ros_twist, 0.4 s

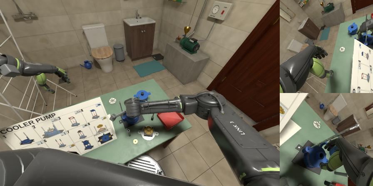R 398 134 99, 8 -13 -99, 81 58 -1, 54, tips 15 12 124, 24 81 126, 6 81 125, -10 40 66, -22 39 59. L 334 447 339, -1 -1 -100, -97 25 0, 60, tips 15 -9 125, 21 -85 126, 4 -84 125, -12 -85 122, -27 -87 109. Base. Head 11 50. Camera 97 19 662, 63 12 -77, 19 -98 0

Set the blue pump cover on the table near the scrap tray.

right_twist: {linear: {x: 0.002, y: 0.001, z: -0.012}, angular: {x: 0.00, y: 0.00, z: 0.00}}
right_gripper: {position: 0.045}
right_thumb: {thumb_x: 0.000, thumb_y: 0.014, thumb_z: 0.000}
right_index: {index_x: 0.000, index_y: -0.015, index_z: 0.000}
right_middle: {middle_x: 0.000, middle_y: -0.013, middle_z: 0.000}
right_ring: {ring_x: 0.000, ring_y: 0.000, ring_z: 0.000}
right_little: {little_x: 0.000, little_y: 0.000, little_z: 0.000}
left_twist: {linear: {x: 0.000, y: 0.000, z: 0.000}, angular: {x: 0.00, y: 0.00, z: 0.00}}
left_gripper: {position: 0.060}
left_thumb: {thumb_x: 0.000, thumb_y: 0.000, thumb_z: 0.000}
left_index: {index_x: 0.000, index_y: 0.000, index_z: 0.000}
left_middle: {middle_x: 0.000, middle_y: 0.000, middle_z: 0.000}
left_ring: {ring_x: 0.000, ring_y: 0.000, ring_z: 0.000}
left_little: {little_x: 0.000, little_y: 0.000, little_z: 0.000}
cmd_vel: {linear: {x: 0.000, y: 0.000}, angular: {z: 0.000}}
head: {pan: 0.00, tilt: 0.00}
